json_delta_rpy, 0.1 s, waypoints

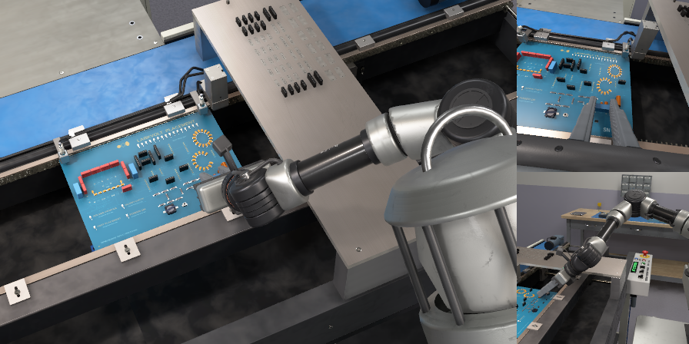R 664 131 175, 73 0 -68, 0 -100 0, 25. Camera -241 442 1441, 55 -24 -80, -42 -91 -1

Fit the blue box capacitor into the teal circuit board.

{"arm": {"position": {"x": -0.1, "y": -0.1, "z": -0.1}, "grip": 0.14}}
